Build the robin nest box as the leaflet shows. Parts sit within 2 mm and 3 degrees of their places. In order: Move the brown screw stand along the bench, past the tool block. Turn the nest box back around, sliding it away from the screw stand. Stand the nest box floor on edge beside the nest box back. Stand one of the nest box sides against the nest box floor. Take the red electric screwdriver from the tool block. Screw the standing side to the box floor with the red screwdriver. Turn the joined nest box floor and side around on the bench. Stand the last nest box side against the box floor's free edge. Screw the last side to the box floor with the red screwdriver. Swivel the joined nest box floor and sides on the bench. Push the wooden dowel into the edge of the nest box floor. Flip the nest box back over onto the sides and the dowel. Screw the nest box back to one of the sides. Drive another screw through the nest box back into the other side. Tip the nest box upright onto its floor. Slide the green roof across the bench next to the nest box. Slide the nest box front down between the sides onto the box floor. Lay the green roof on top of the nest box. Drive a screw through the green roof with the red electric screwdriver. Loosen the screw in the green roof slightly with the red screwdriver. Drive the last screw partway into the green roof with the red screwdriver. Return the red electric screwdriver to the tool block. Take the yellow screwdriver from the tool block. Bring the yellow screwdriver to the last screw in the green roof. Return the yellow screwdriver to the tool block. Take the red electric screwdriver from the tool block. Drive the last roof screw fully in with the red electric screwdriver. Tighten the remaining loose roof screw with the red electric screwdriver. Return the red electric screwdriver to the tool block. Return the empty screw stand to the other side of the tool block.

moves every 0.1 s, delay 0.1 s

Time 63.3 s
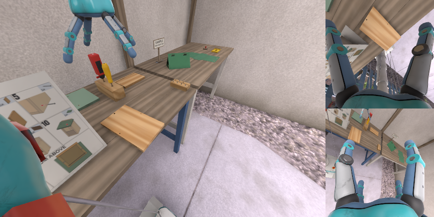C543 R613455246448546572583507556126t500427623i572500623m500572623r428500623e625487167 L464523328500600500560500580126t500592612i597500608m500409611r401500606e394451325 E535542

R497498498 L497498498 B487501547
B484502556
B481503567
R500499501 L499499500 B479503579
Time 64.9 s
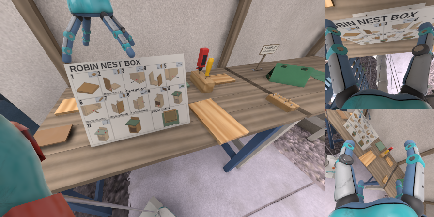C543 R613454246448546572583507556126t500427623i572500623m500572623r428500623e625487168 L464523329500600500560500580126t500592612i597500608m500409611r401500606e394451325 E535542

hold
R501499499 L502499500
hold
hold
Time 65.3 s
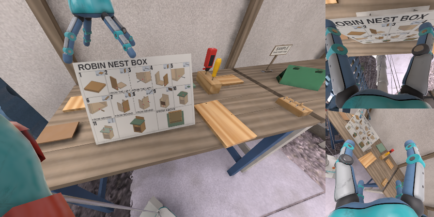C543 R613455246448546572583507556126t500427623i572500623m500572623r428500623e625487167 L464523329500600500560500580126t500592612i597500608m500409611r401500606e394451325 E535542

hold
R500499500
hold
hold
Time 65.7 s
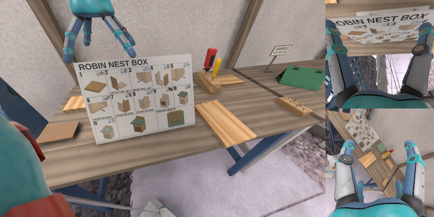C543 R613455246448546572583507556126t500427623i572500623m500572623r428500623e625487167 L464523329500600500560500580126t500592612i597500608m500409611r401500606e394451325 E535542

hold
B501500500
B508500504
B523500512
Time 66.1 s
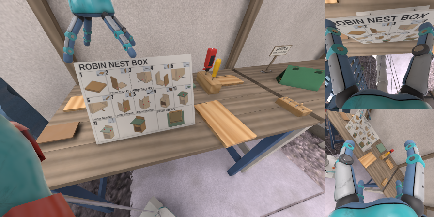C543 R613454246448546572583507556126t500427623i572500623m500572623r428500623e625487167 L464523329500600500560500580126t500592612i597500608m500409611r401500606e394451325 E535542

B536500515
B541498509
B537498512
B524498509
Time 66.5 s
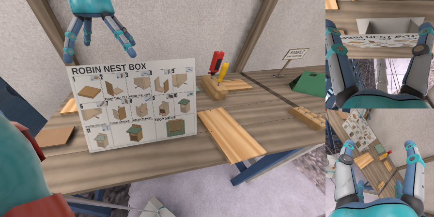C543 R613455246448546572583507556126t500427623i572500623m500572623r428500623e623487164 L464523328500600500560500580126t500592612i597500608m500409611r401500606e393451323 E535542

hold
hold
hold
hold
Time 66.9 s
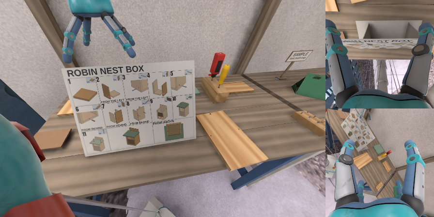C543 R613454245448546572583507556126t500427623i572500623m500572623r428500623e626487168 L464523329500600500559500580126t500592612i597500608m500409611r401500606e395451326 E535542

hold
hold
hold
hold
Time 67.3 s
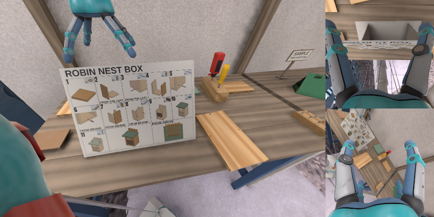C543 R613454246448546572583507556126t500427623i572500623m500572623r428500623e625487167 L464523329500600500560500580126t500592612i597500608m500409611r401500606e394451326 E535542

hold
hold
L499497501500498500500t500481511i476500515m500519511r526500517 B500500500
L497493501500495500500i476500515
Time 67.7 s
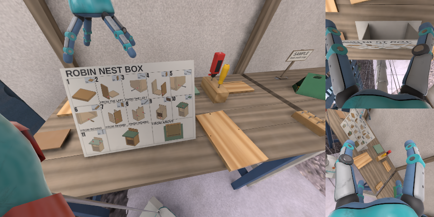C543 R613455246448546572583507556126t500427623i572500623m500572623r428500623e625487167 L464523329500600500559500581126t500588614i593500611m500412614r405500610e394451325 E535542

L496489503500491500500i479500512m500516510
L496487506500487500500t500494503i492500503m500507504
L494486510500484500500i499500499
L491486512500482500500i502500498
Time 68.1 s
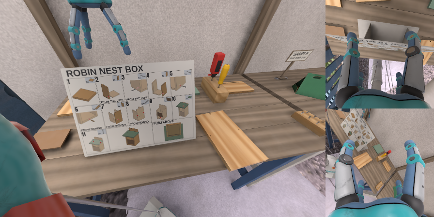C543 R613455246448546572583507556126t500427623i572500623m500572623r428500623e625487167 L462518332500600500543500590126t500573623i569500626m500427623r427500623e392449323 E535542

L489488513500481500500i503500497
L487491515500481500500i504500497
L487495516500481500500
L486498516500480500500
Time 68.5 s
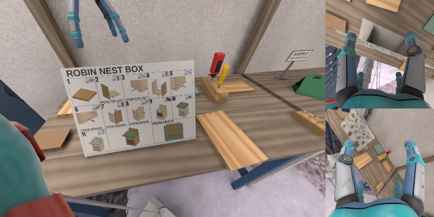C543 R613455246448546572583507556126t500427623i572500623m500572623r428500623e625487167 L458515338500600500516500599126t500572623i571500624m500427623r427500623e389448320 E535542

L485501515500480500500
L484502515500481500500
L484504515500481500500
L484505514501481500500
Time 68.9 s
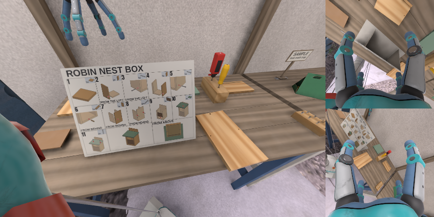C543 R613455246448546572583507556126t500427623i572500623m500572623r428500623e625487167 L451516345500600499487501599126t500573623i573500623m500427623r427500623e386448318 E535542

L484506513501481500500
L484507513500481500500
L484508512500480500500
L484508512500480500500
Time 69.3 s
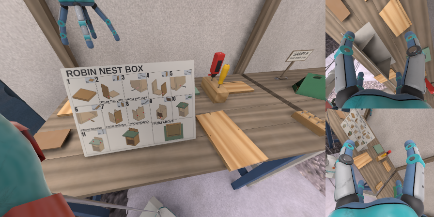C543 R613455246448546572583507556126t500427623i572500623m500572623r428500623e625487167 L445520351500600500459500591126t500573623i573500623m500427623r427500623e384448316 E535542

L483508511500481500500
L483509511500481500500
L483509510500481500500
L483510509500481500500
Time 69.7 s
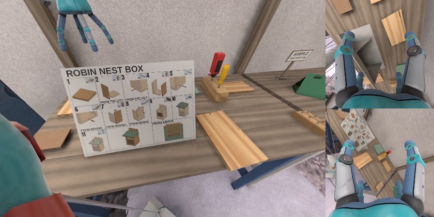C543 R613455246448546572583507556126t500427623i572500623m500572623r428500623e625487167 L438524356500600499434501575126t500573623i573500623m500427623r427500623e382448314 E535542

L483510509501481500500
L483510509501481500500
L483510508500481500500
L483511508500480500500
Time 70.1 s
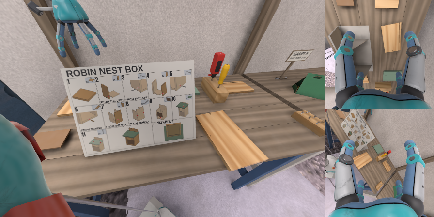C543 R613455246448546572583507556126t500427623i572500623m500572623r428500623e625487167 L430529360500600500416500554126t500573623i573500623m500427623r427500623e381449314 E535542

L483511507500480500500
L483511507500481500500
L483511507500481500500
L484512506500481500500
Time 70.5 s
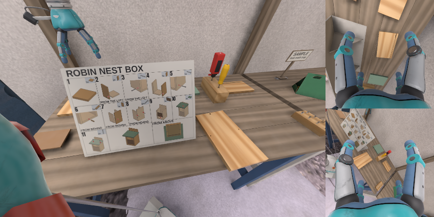C543 R613455246448546572583507556126t500427623i572500623m500572623r428500623e625487167 L424533363500600500405500531126t500573623i573500623m500427623r427500623e381449313 E535542

L483512505500481500500
L483512506500481500500
L483513505500481500500
L484513505500481500500
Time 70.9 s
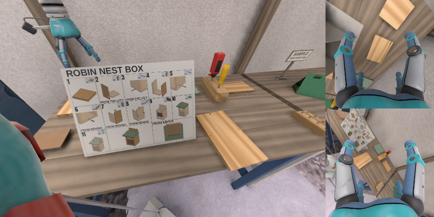C543 R613455246448546572583507556126t500427623i572500623m500572623r428500623e625487167 L417539366500600500400500502126t500573623i573500623m500427623r427500623e381451314 E535542

L483513504500480500500
L483513504501480500500
L484513503501481500500
L484513503500481500500
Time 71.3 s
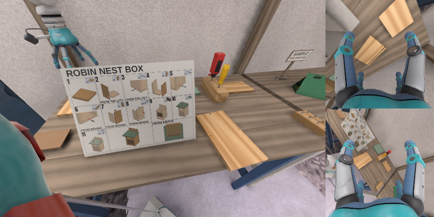C543 R613455246448546572583507556126t500427623i572500623m500572623r428500623e625487167 L409546369500600500405500470126t500573623i573500623m500427623r427500623e381453314 E535542

L484514503500481500500
L484514503500481500500e503505505
L484515502500481500500e504503505
L485514503500481500500e503505504
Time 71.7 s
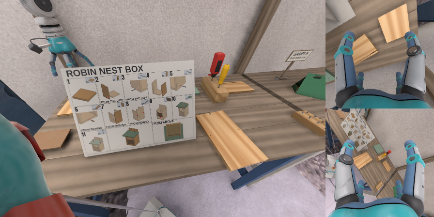C543 R613455246448546572583507556126t500427623i572500623m500572623r428500623e625487167 L403553370500600500417500444126t500573623i573500623m500427623r427500623e382455316 E535542

L485515502500481500500
L484515501500480500500
L485515501500480500500
L486516501500481500500
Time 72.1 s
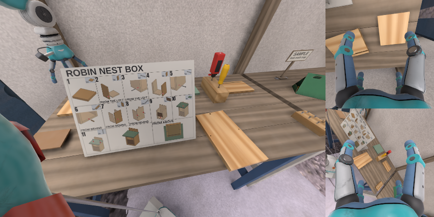C543 R613454246448546572583507556126t500427623i572500623m500572623r428500623e625487167 L396560371500600500437500422126t500573623i573500623m500427623r427500623e383458318 E535542

L486517501500481500500
L486516501500481500500
L487516501501481500500
L487517500501481500500
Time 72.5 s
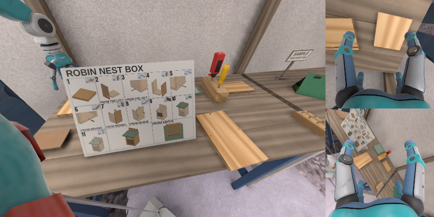C543 R613454246448546572583507556126t500427623i572500623m500572623r428500623e625487167 L391566372500600500459500409126t500573623i573500623m500427623r427500623e384462319 E535542

L488517500500481500500
L489518500500481500500
L490519500500481500500
L490518500500481500500
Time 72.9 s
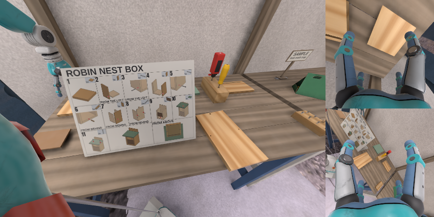C543 R613454246448546572583507556126t500427623i572500623m500572623r428500623e625487167 L386575372500600500486500401126t500573623i573500623m500427623r427500623e385468321 E535542

L492516500500483500500
L493514500500486500500
L495510500500490500500
L497506499500493500500e505505504
